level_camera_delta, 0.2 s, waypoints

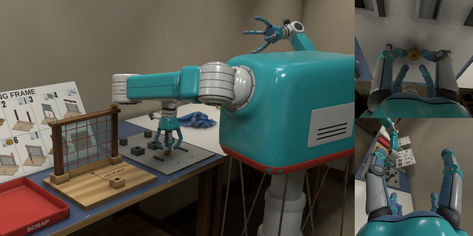R 336 148 1691, -89 7 -46, -46 -7 88, 126, tips 0 -73 123, 72 0 123, 0 72 123, -72 0 123. L -15 563 1430, 0 100 0, -16 0 99, 37, tips 0 25 123, 26 0 123, 0 -25 124, -26 0 123. Base. Camera 599, 1 30 95, 100 -4 0

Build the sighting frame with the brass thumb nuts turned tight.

R500500500500500500500 L500503499500500500501i500500500m500500500r500500500 B500500500
